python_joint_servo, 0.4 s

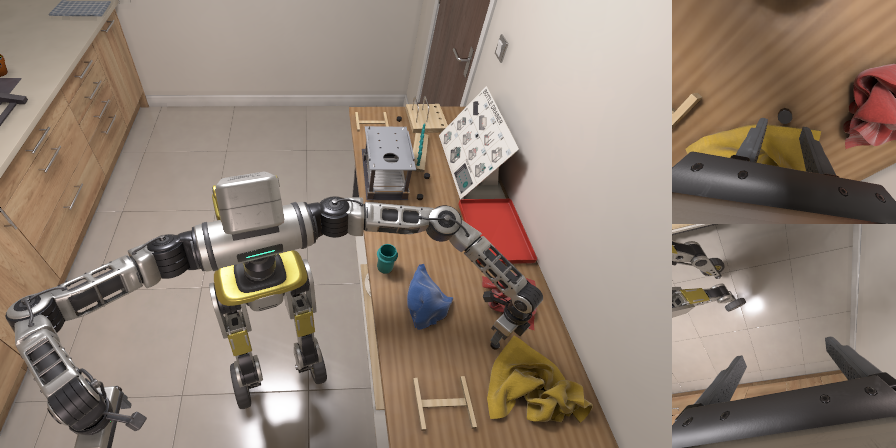R joints 111 68 -92 97 -80 106 -47, 420 -371 283, 0 0 -100, 97 -23 0, 110. L joints 96 71 -119 49 107 -74 -4, 409 630 78, 0 0 -100, -36 93 0, 46. Torso joints 466. Base. Camera 785 -54 1238, -61 23 -76, 32 95 3
right.servo_j([1.944, 1.187, -1.612, 1.684, -1.393, 1.857, -0.822])
right.gripper.move(0.110)
left.servo_j([1.668, 1.237, -2.069, 0.857, 1.873, -1.293, -0.068])
left.gripper.move(0.046)
torso.move(0.466)
base.move(0.000, 0.000, 0.000)

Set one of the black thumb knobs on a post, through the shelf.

left.servo_j([1.664, 1.245, -2.069, 0.859, 1.868, -1.281, -0.058])
